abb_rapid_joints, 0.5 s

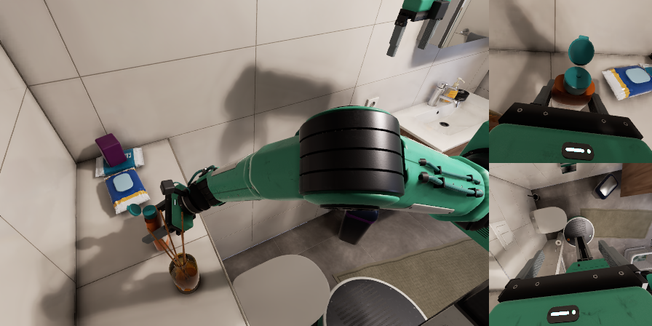R joints 137 7 -91 85 136 -98 81, 417 81 391, 0 0 -100, 0 -100 0, 110. L joints -4 123 -42 103 40 -50 -53, 398 848 80, 20 83 -52, 97 -23 1, 62. Torso joints 873. Camera -34 784 634, 66 -31 -68, -43 -90 -1
T_ROB_R: MoveAbsJ [136.7,7.3,-90.6,85.3,136.0,-98.2,81.3], vmax, fine, tool0;
T_ROB_R: g_MoveTo 110.0;
T_ROB_L: MoveAbsJ [-3.6,123.1,-42.2,103.2,39.9,-49.7,-53.5], vmax, fine, tool0;
T_ROB_L: g_MoveTo 62.2;
Set_torso [872.7];

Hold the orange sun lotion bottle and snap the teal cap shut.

T_ROB_R: MoveAbsJ [136.7,7.2,-90.6,85.3,136.0,-98.2,81.3], vmax, fine, tool0;
T_ROB_L: MoveAbsJ [-0.1,126.2,-40.4,114.3,33.0,-49.4,-52.9], vmax, fine, tool0;
T_ROB_L: g_MoveTo 52.2;
